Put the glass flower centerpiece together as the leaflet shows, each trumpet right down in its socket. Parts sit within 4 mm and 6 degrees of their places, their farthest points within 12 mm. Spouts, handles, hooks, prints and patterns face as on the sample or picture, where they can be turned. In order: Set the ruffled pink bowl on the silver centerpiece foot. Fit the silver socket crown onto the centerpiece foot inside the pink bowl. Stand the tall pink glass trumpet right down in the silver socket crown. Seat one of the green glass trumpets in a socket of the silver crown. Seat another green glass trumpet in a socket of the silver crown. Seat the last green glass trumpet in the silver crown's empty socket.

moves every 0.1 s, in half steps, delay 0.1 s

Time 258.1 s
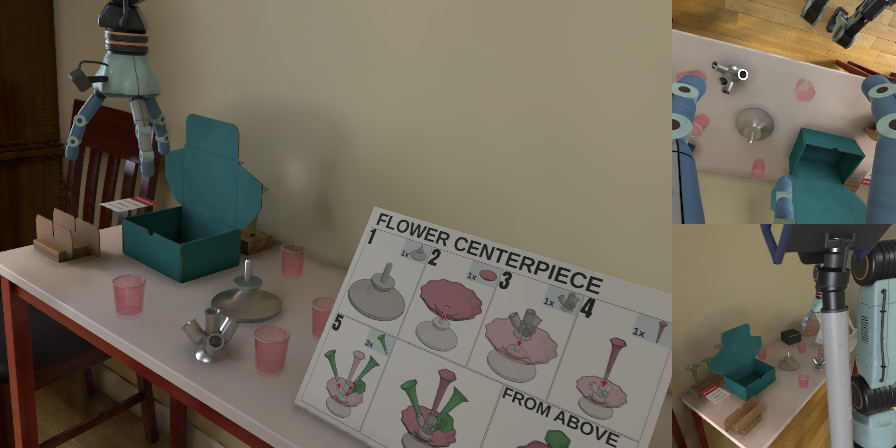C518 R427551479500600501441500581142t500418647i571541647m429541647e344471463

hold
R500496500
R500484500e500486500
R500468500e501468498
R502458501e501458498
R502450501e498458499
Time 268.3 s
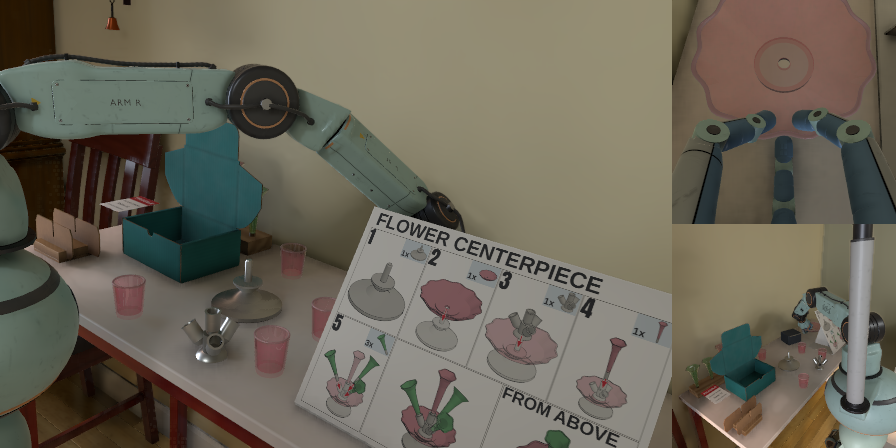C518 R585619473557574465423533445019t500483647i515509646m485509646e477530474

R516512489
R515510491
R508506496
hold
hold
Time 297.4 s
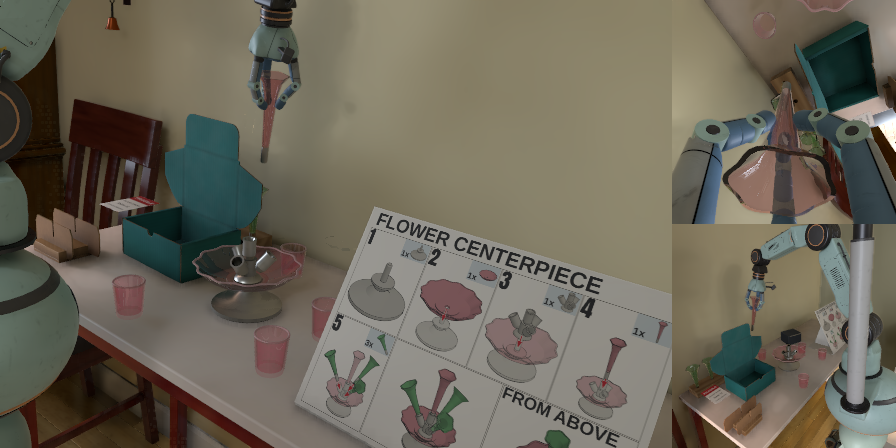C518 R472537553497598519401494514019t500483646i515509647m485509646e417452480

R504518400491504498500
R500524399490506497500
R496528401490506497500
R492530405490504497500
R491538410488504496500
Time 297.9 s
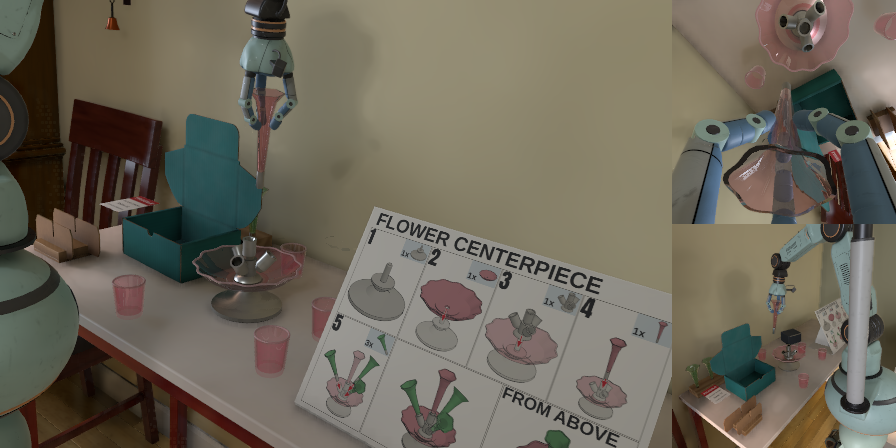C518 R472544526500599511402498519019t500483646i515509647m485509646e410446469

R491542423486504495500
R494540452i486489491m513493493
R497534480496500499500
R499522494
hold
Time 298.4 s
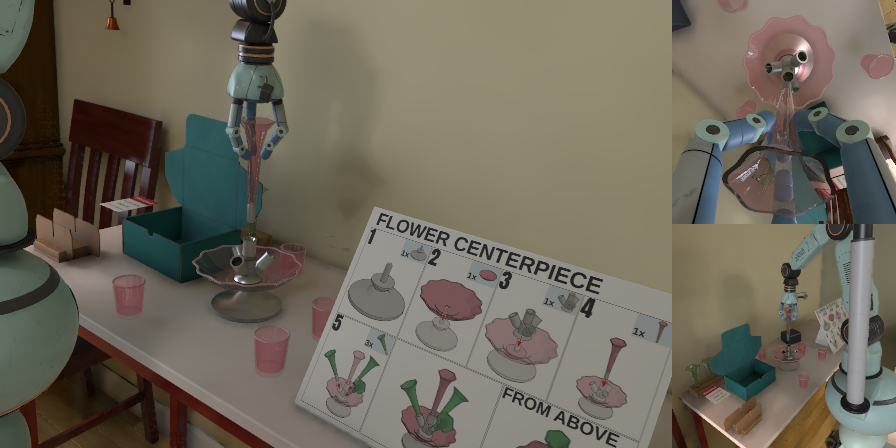C518 R471553514503600505402502521019t500483646i515508646m485509646e409446467

R499500502498500499500
hold
hold
R500512500498502499500
R500526500496504499500
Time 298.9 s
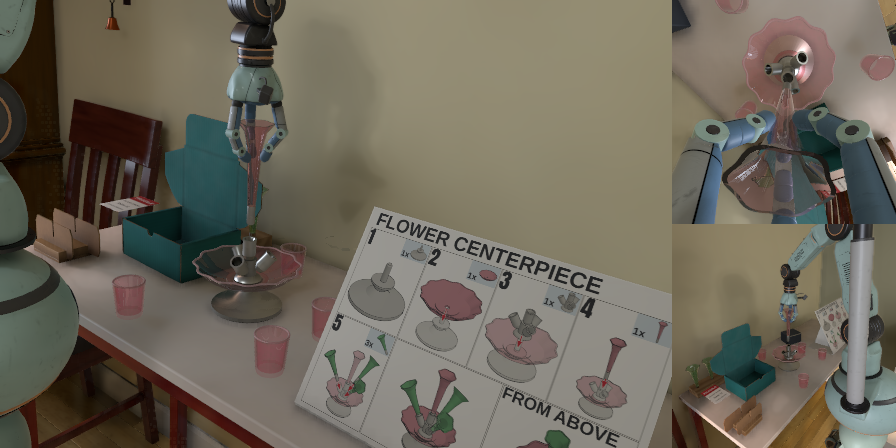C518 R471554514504600504402503521019t500483646i515508646m485509646e410446468

R500530500
R500526500498502499500
R500522500
R498522499498500499500
R500526500
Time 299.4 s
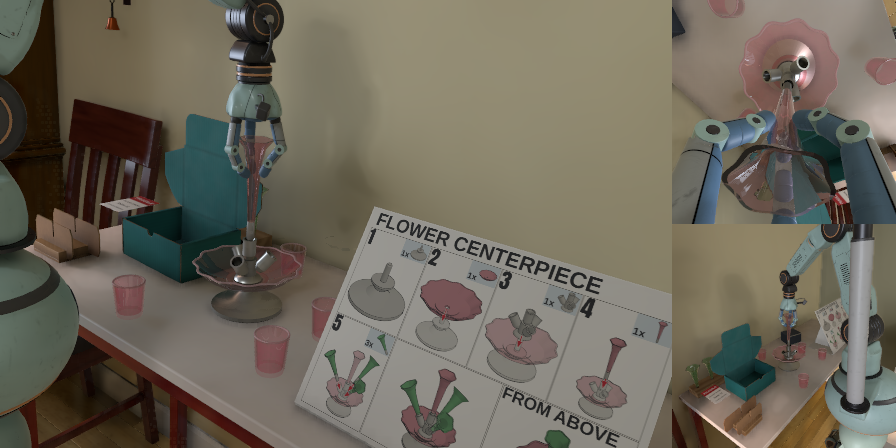C518 R471562514504600502403504523019t500483646i515508646m485509646e413447471

R499528502
R500526500
R500522500
hold
R500502500
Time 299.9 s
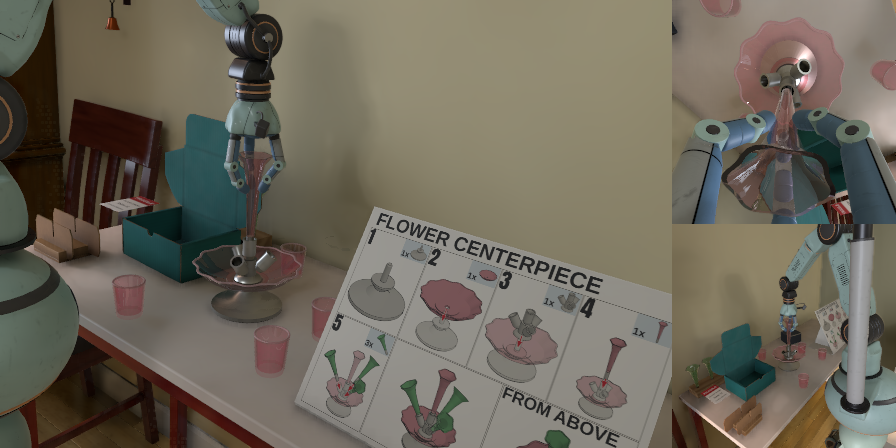C518 R471568514504600501403504523019t500483646i515508646m485509646e416449473

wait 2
Rt500506497i492495496m506496497
Rt500501500i499500500m501500500
Rt500498500i502501500m498501500
R500502500t500496500i504502500m496502500
Rt500489500i509505500m491505500
Rt500477499i520511499m480512500
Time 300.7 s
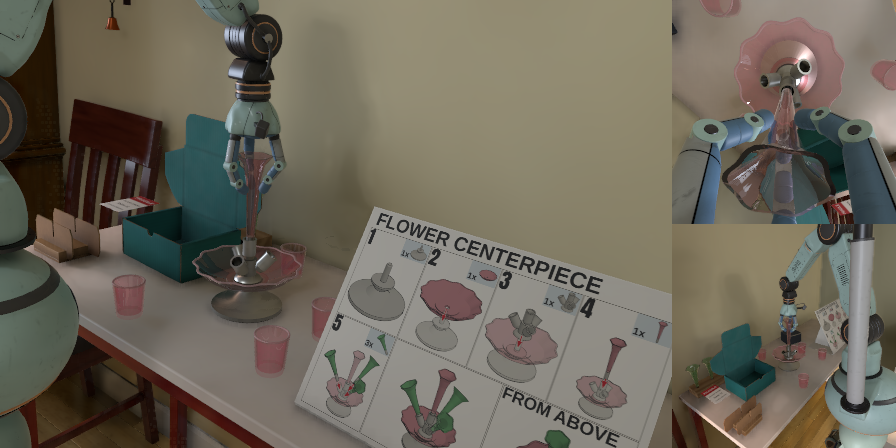C518 R471568514504600501403504523025t500479647i518510647m482510646e416449473

Rt500481500i517510500m483510501
Ri511507500
Rt500497500m496502500
hold
hold
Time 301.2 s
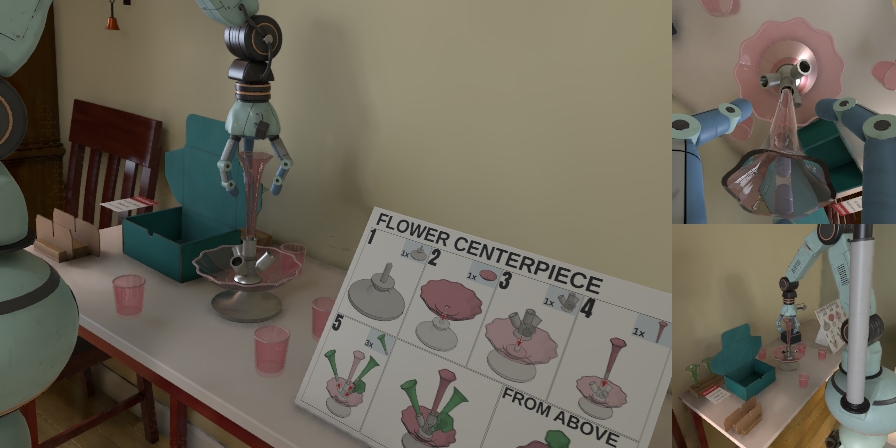C518 R471568514504600502403504523066t500459647i535520647m465520647e416449473

hold
hold
hold
R500476500t500491500i508504500m492505500
R498450499
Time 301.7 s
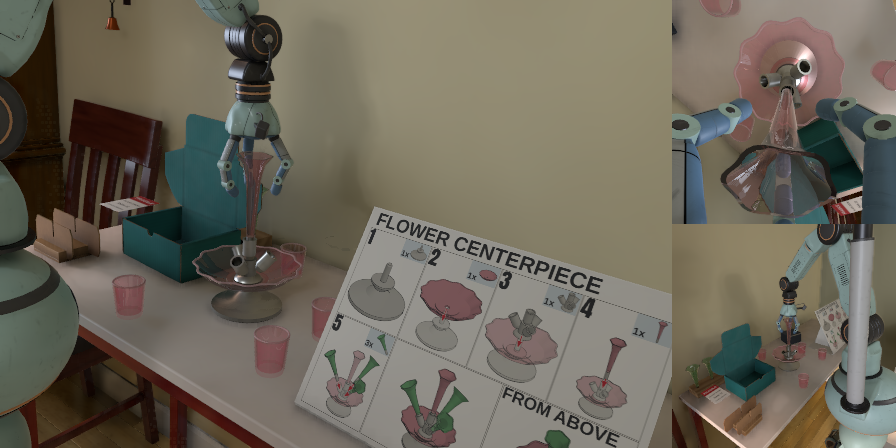C518 R471568514504600501403504523066t500459647i535521647m465520646e415449472

R498432499i507504500
R498428503
R497426513
R495432529500500497500
R494456564501500496500
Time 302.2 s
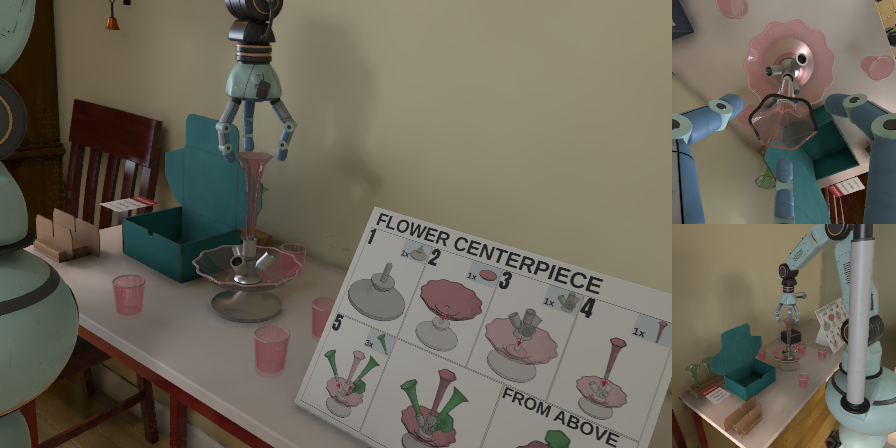C518 R470549516505600502403505523083t500450647i543525647m457525646e407445467

R495486595502500494500
R503508608502500494500
R507518609501500496500
R511522607502498497500
R515524608
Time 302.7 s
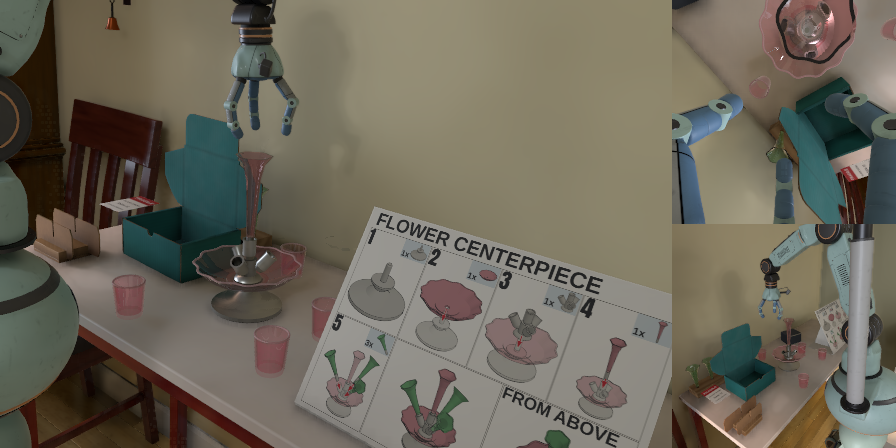C518 R470547542510600502403509523083t500450647i543525647m457525646e414452482

R517522606503498500500
R515522608503496500500
R510522609503494500500
R501522607503492502500
R483530601502492504500
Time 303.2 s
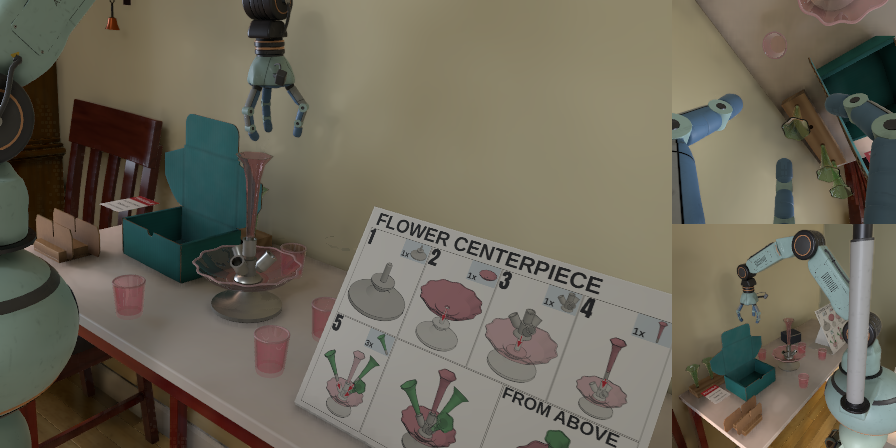C518 R473553572509599503402509519084t500450647i543525647m457525646e423468502

R464544586502490504500
R454564563502486504500
R455582539502482507500
R467594520501482508500
R481594508501482508500
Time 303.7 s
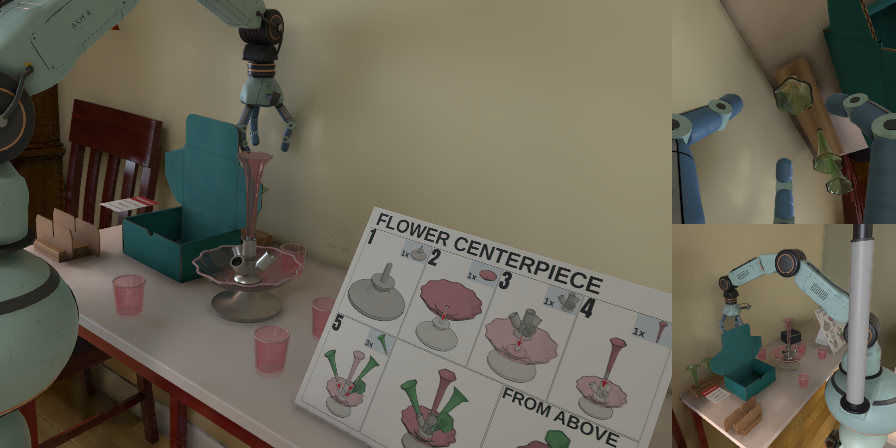C518 R463570590504600505400503506084t500450647i543525647m457525646e423481515

R490578503501488506500
R497550500502494501500
R498524499
R501506498502500501500
hold
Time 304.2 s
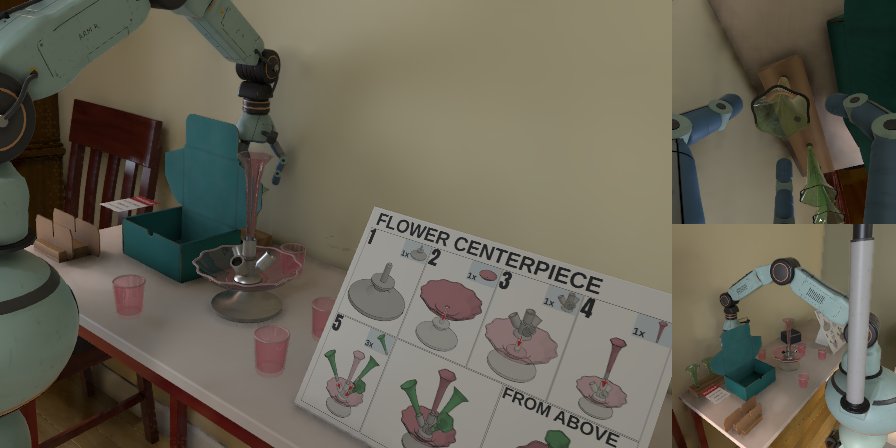C518 R461585591500600505400500498084t500450647i543525647m457525646e425485518

R500500500
R500502500t500506500i495497500m505497500
R503516500t500512500i490494500m510494500
R506532499t500512500i490494500m510494500
R504546501498500499500t500512500i489494500m510494500
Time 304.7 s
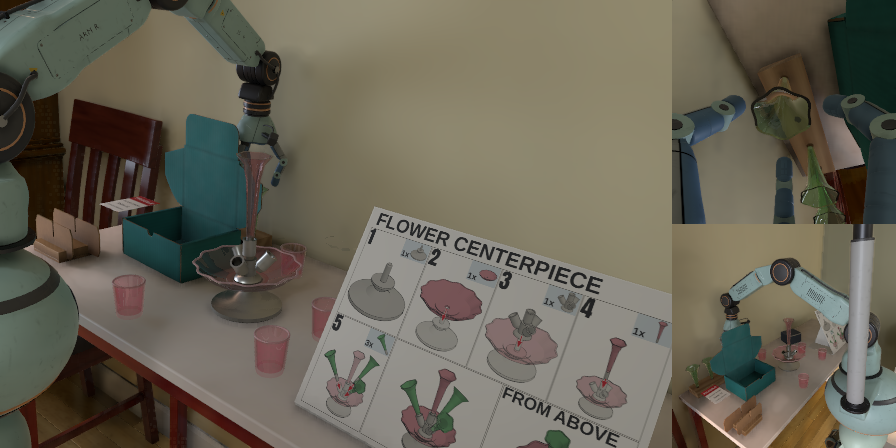C518 R462587591500600506400500499070t500458647i537522647m463522646e426487518

R502554501t500501500i498499500m502499500
R500556500t500506499i492496498m507496499
R500550500t500511497i487492496m513492496
R498542499t500505500i496498500m504498500
R500532500t500501500i499499500m501499500
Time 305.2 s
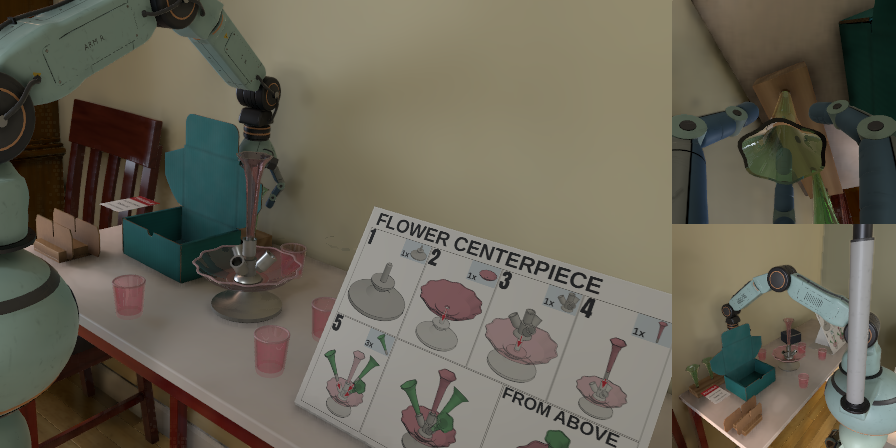C518 R462601591500600505400500499041t500471645i524514645m475514645e428495522

R500516500t500497502i504502502m497502502
Ri502501501
hold
hold
hold
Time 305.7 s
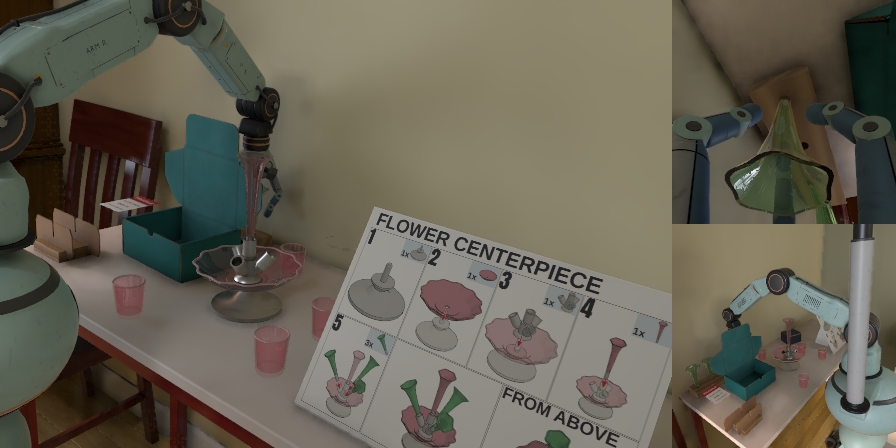C518 R462604591500600505400500499046t500469647i527515646m473516646e428496522

hold
Rt500506500i496498500m504498500
hold
Rt500506500i496498500m504497500
Rt500506500i496498500m504497500
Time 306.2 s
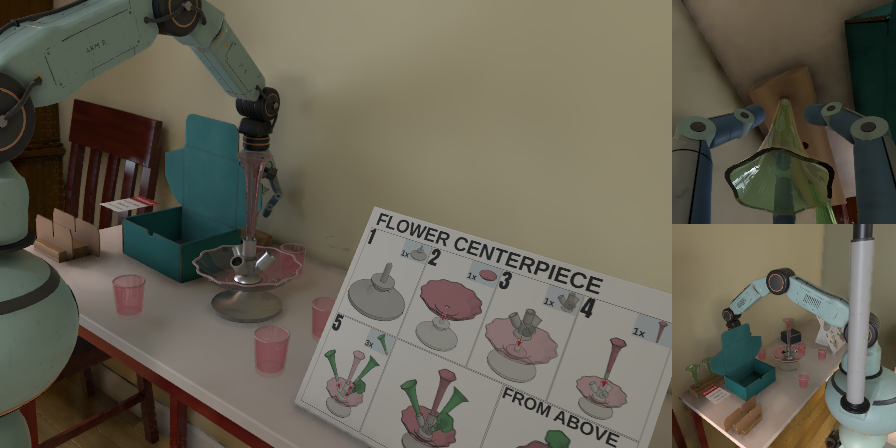C518 R462604591500600505400500499038t500474647i524514646m476514646e428496522

Rt500506500i496498500m504497500
Rt500506500i496498500m504498500
Rt500506500i496497500m504498500
Rt500506500i496497500m504498500
Rt500506500i496497500m504498500
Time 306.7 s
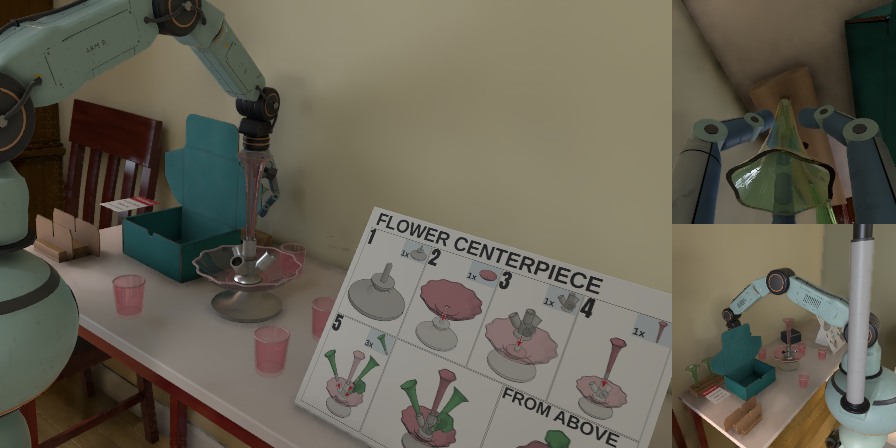C518 R462604591500600505400500499024t500483647i519511647m482511647e428496522

Rt500506500i496498500m504497500
Rt500502499i498499499m502499499
Rt500506496i493496496m507496496
Rt500510494i487492493m513492493
Rt500513493i485491491m515491491
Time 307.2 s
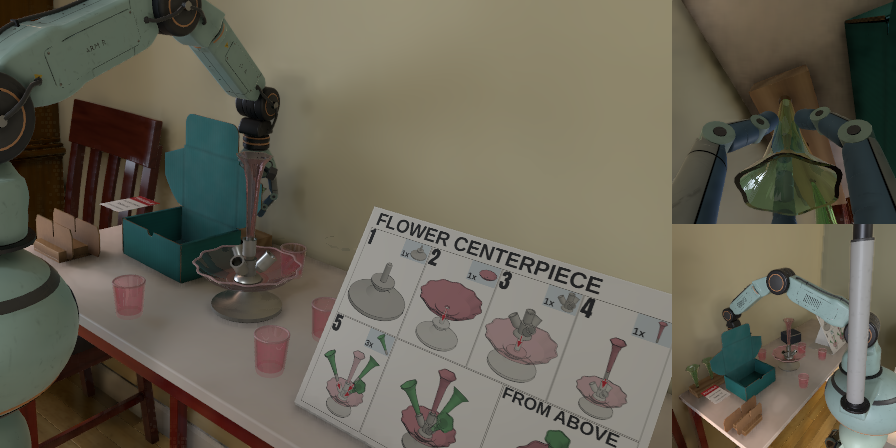C518 R462604591500600505400500499019t500486647i516509646m484510646e428496522

Rt500511494
Ri485492492m514491492
hold
hold
R500478500
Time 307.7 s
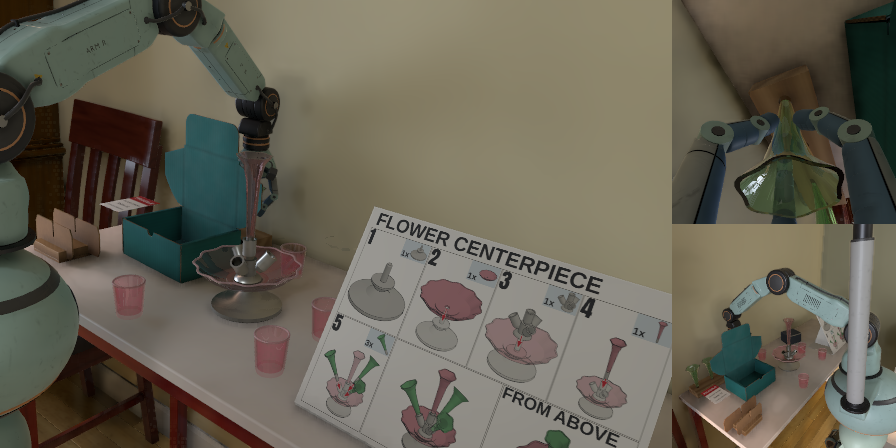C518 R462604591500600505400500499017t500487646i516509646m484509646e428496522

R500456500
R501444498503506500500
R504440495503512500500
R519426482506520502500
R536418467508530503500
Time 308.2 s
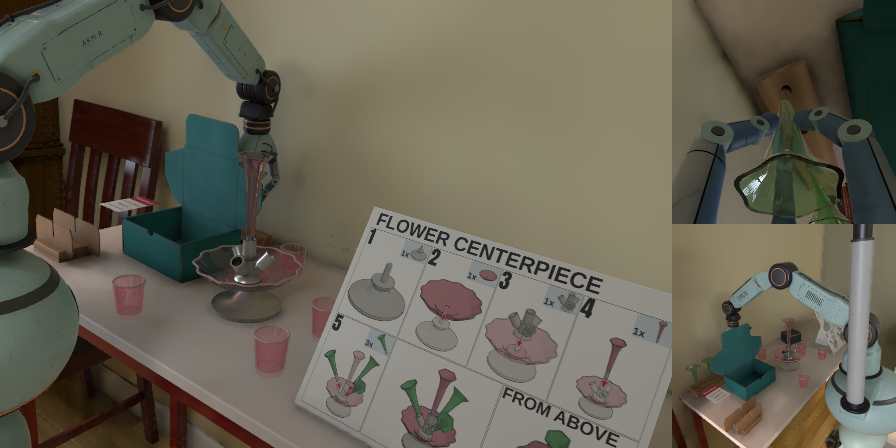C518 R463591590501600507400500505017t500487646i516509646m484509646e427486517

R551424453507534508500
R559432447504534511500
R564442440502534514500
R564452436501532516500
R563460435498530519500
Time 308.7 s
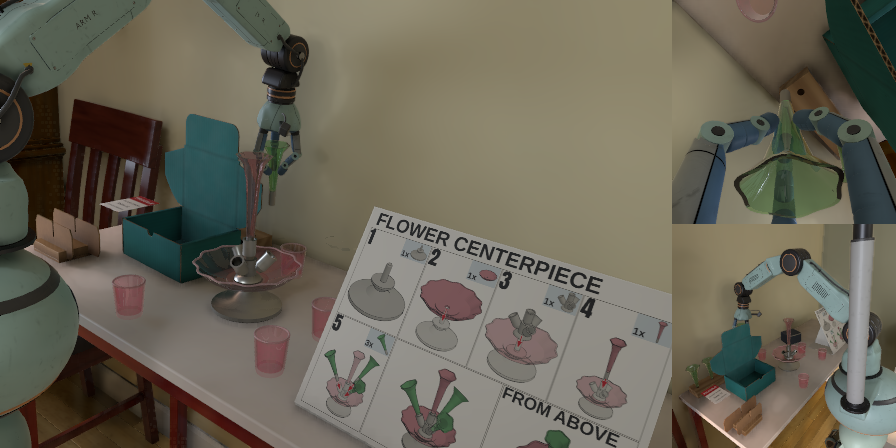C518 R478572576495599512407490536017t500487646i516509646m484509646e433476504

R562466432497530520500
R558474431496528522500
R558478428492528524500
R552486426490526525500
R546494427490524525500
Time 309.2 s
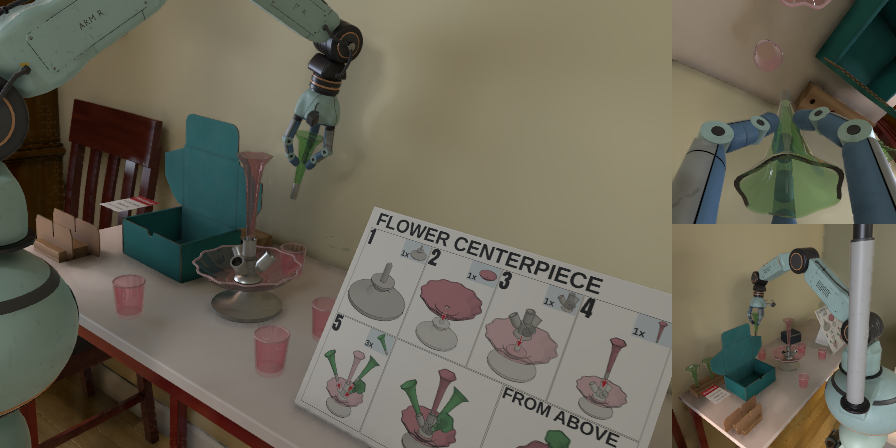C518 R494564557478597512424475560017t500487646i516509646m484509646e445479496

R541502423488524526500
R535510421485522526500
R529518419484520528500
R523524421484518528500
R517532422482516527500
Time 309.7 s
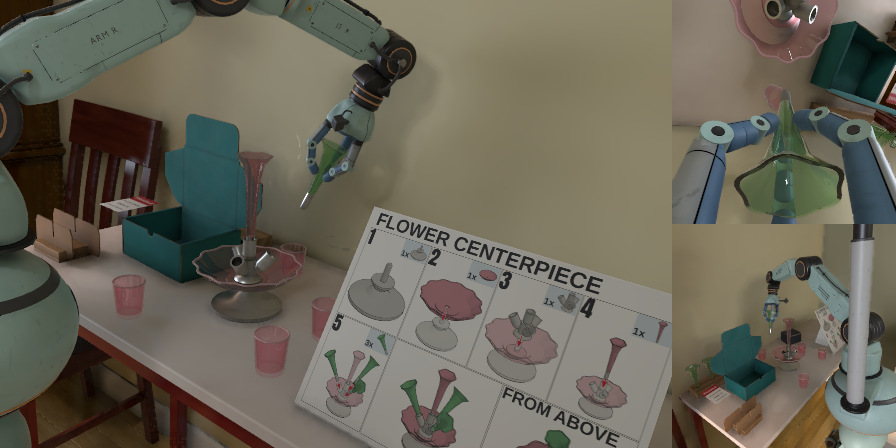C518 R503566535456589507446467578017t500487646i516509646m484509646e459491489

R509538429482514527500
R500546434479512527500
R491548445480510525500t500511495i485493492m514492492
R481544465487506517500
R477532485494502508500
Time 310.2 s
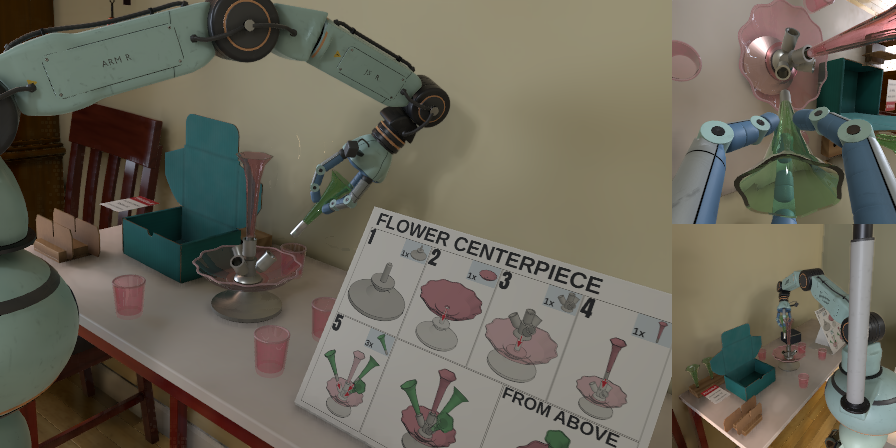C518 R503577518436577499464471588017t500487646i516509646m484509646e467503485

R484516498
hold
hold
hold
R490510500497498500500
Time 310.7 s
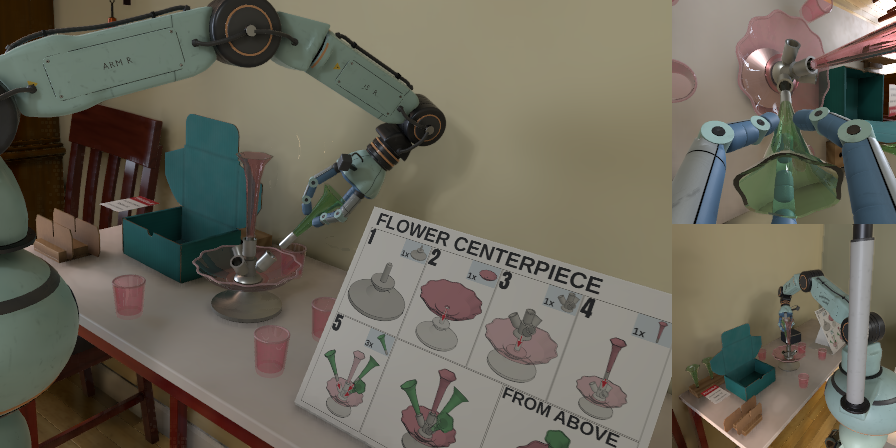C518 R500581517435576498465471589017t500487646i516509646m484509646e467503485

R480520500497496500500
R480520500497496500500
R486516499
R487516497
R486514499
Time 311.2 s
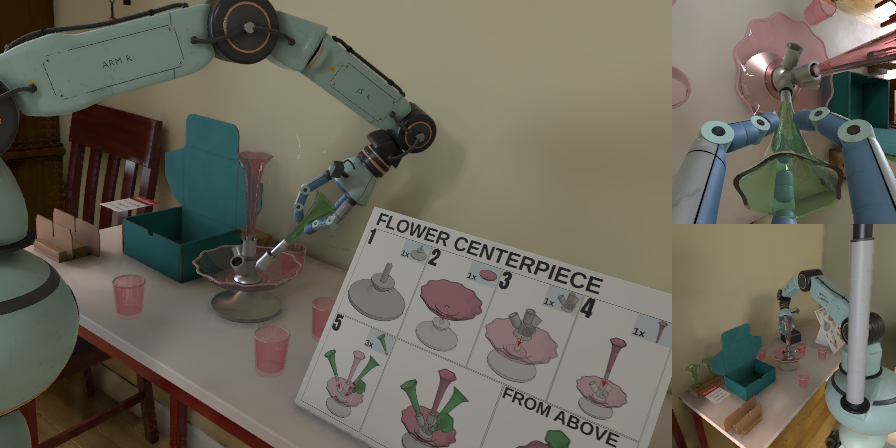C518 R496585517434575495463473589017t500487646i516509646m484509646e465501487

R483518499
R481522498
R484520498499500504500
R491514498500500507500
R497510500
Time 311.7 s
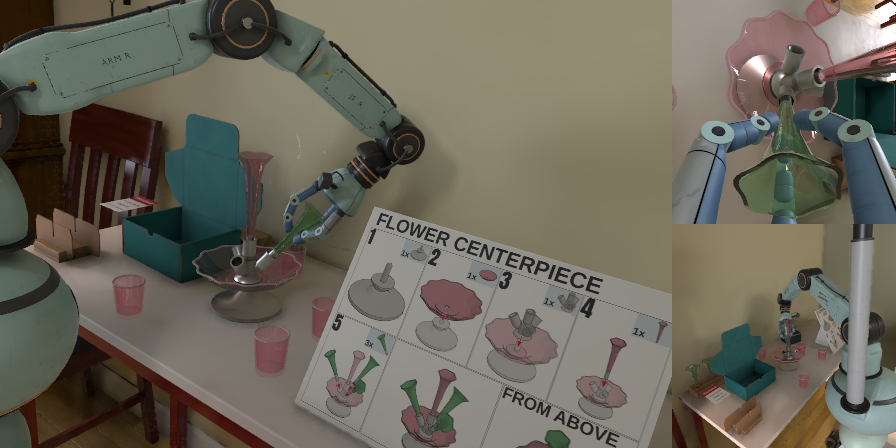C518 R492590516433574495463473589017t500487646i516509646m484509646e465502487

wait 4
Rt500505498i492497497m508496497
Rt500501500i499500500m501500500
Rt500498500i502501500m498501500
Rt500496500i504502500m497502500
Rt500486500i509505500m491505500
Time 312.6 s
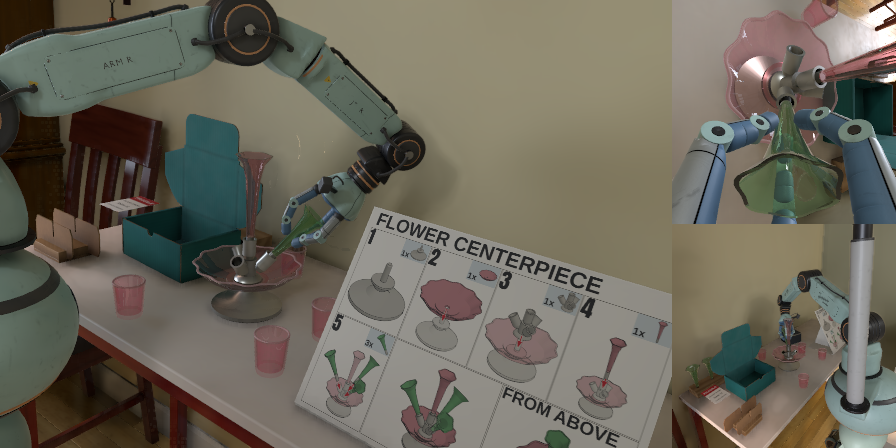C518 R492591516432573495463472589021t500485647i517510646m482510646e466503487

Rt500473499i520511500m478513499
Rt500473500i520512500m477513500
Rt500483500i514508500m486508500
hold
hold
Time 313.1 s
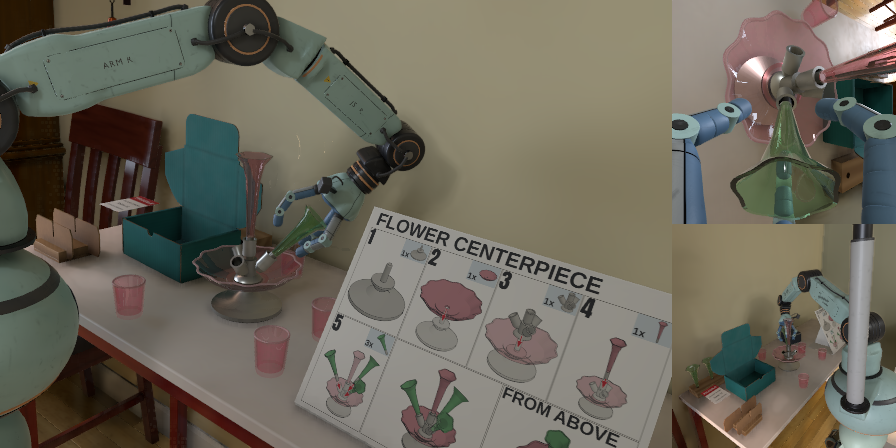C518 R491591516432573495463472589072t500456647i538521646m461523646e465503487

Ri501501500
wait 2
R516484502t500495500i504502500m497502500
R535464507
R547452508t500496500
R548450509
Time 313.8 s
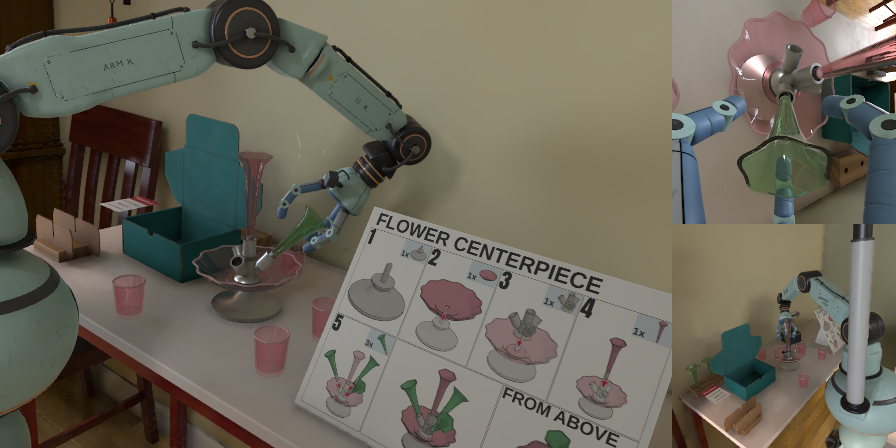C518 R496586517432573495463472589080t500452647i541524646m459524646e467506487

R538446519502502494500
R523446533504504485500
R496442555505506476500
R470440575506508469500
R453438585504512468500
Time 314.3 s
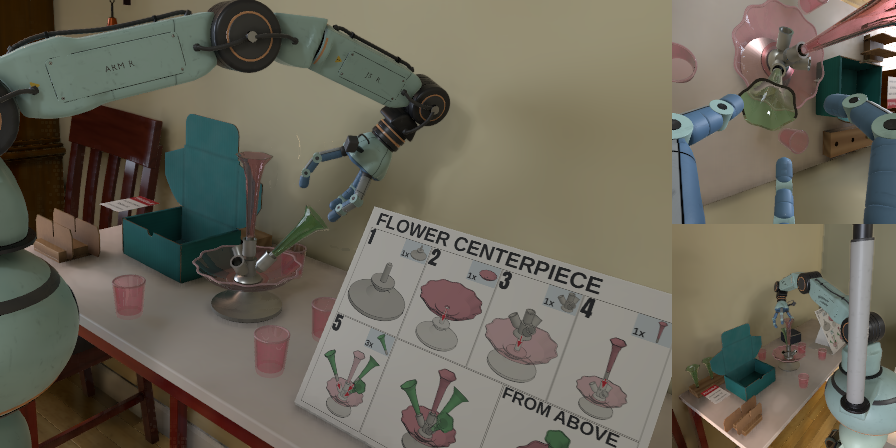C518 R502571527442582500463474589081t500451647i542524646m458524646e461495489

R447444583505514471500
R445450581505516474500
R443452580503518477500
R441454580501520478500
R438456581500520480500
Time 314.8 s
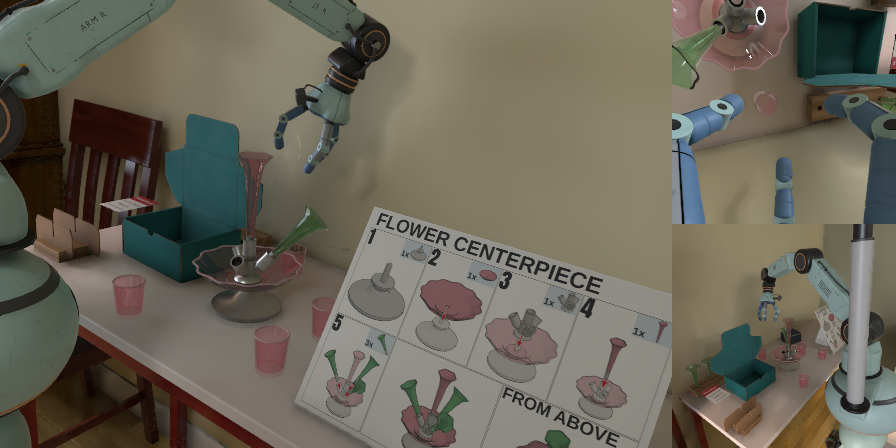C518 R487557550466594509471480594082t500451647i542524646m458524646e441473493

R432456582499522482500
R432460582501526483500
R431462580501528486500
R429464579500528487500
R429468576500530490500
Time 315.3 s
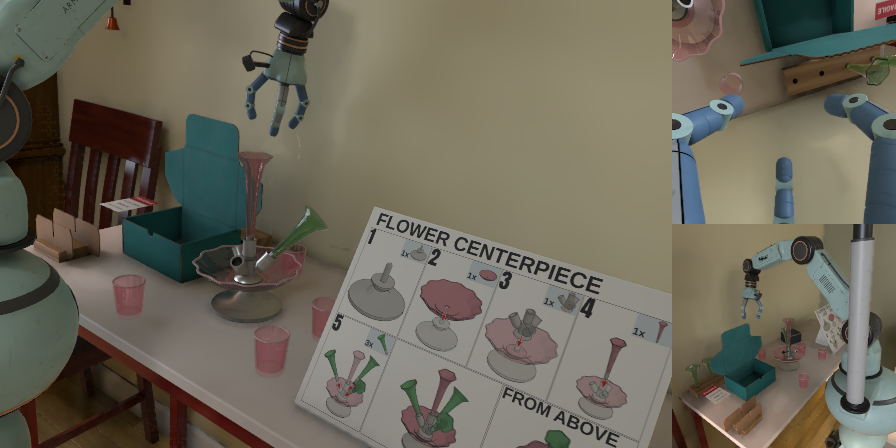C518 R469546573484598514491484598082t500451647i542524646m458524646e425465498

R427472578500532490500
R427476578500534493500
R423480580499536494500
R422490581498536496500
R423502580500536497500
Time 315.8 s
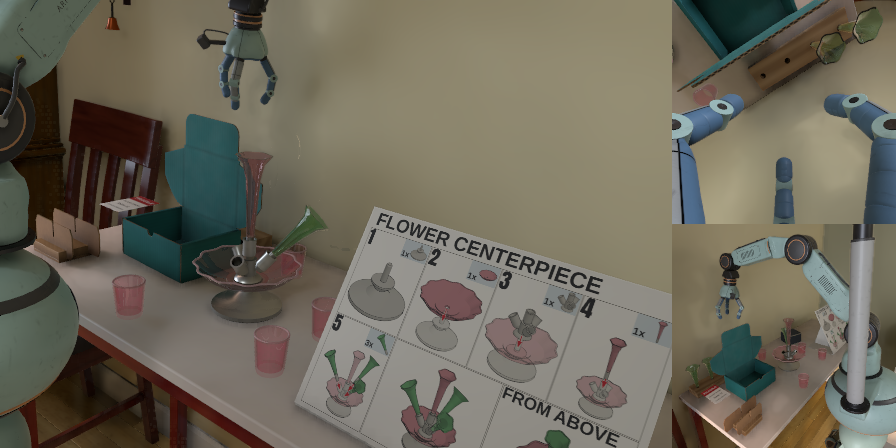C518 R449539594497599515521486597082t500451647i542524646m458524646e414468507

R429524576501538498500
R438546571500538500500
R452574559499538502500
R466594544499538502500
R481604528498536503500
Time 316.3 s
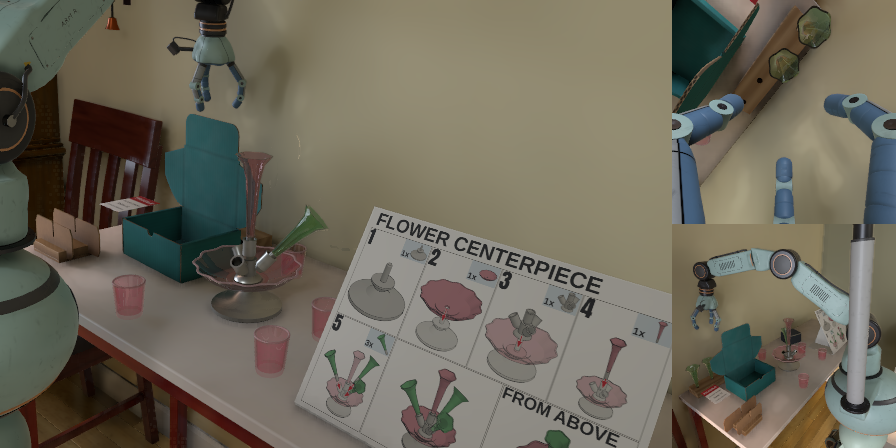C518 R432551613503599514553487584082t500451647i542524646m458524646e408482522

R489606517498536503500
R495604509498532503500
R496600505495528504500
R499578502498520503500
R500554500499510502500
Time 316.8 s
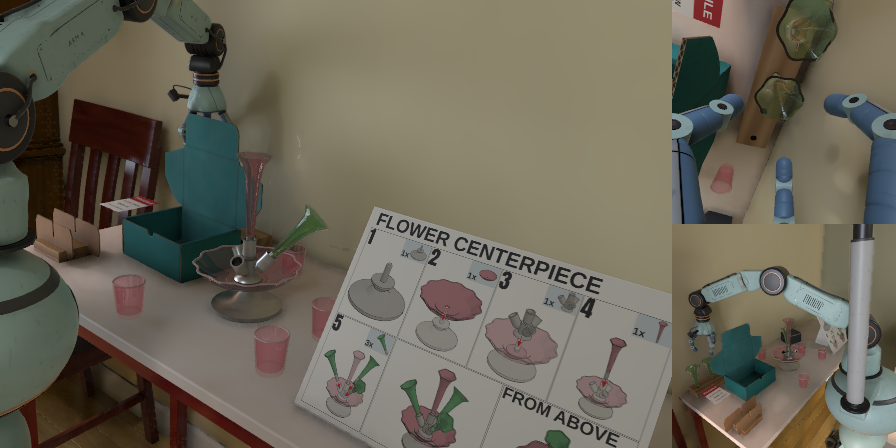C518 R430579616503600508576492564082t500451647i542524646m458524646e409495530

R501524498
hold
hold
hold
R499516502t500506500i495497500m505497500
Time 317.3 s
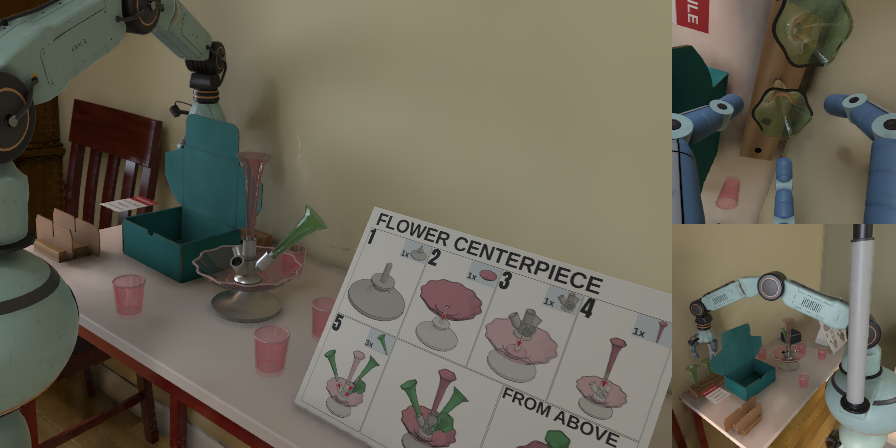C518 R430584616503600508578493562082t500451647i542524646m458524646e409497530

R499536504t500512500i489494500m510494500
R500550503t500512500m510494500
R500554500t500512500i490494500m510494500
R500556500t500503500i497499500m503498500
R500554500t500507498i492496498m508495498
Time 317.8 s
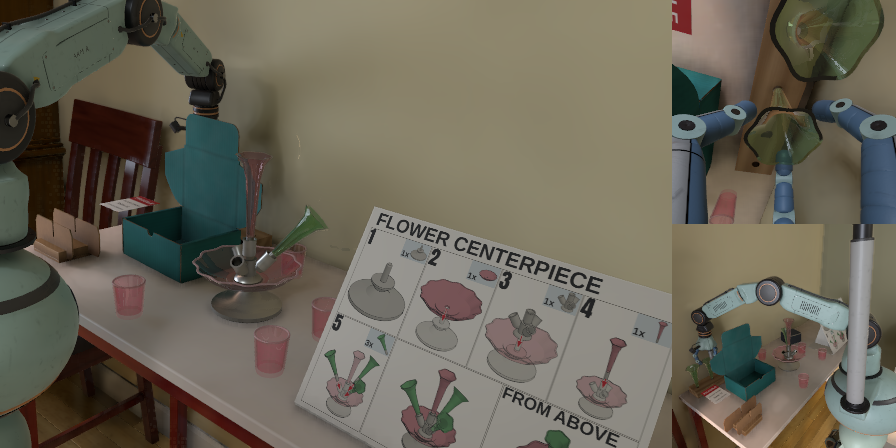C518 R430597616503600508578493562054t500466647i530517646m470518646e410503533

R500542500t500502500i499499500m501499500
R498530499t500507498i493496498m506496498
R500514500t500501501i499499501m501500501
R500504500t500503499i495497499m505498499
Rt500498501i502501501m498501501
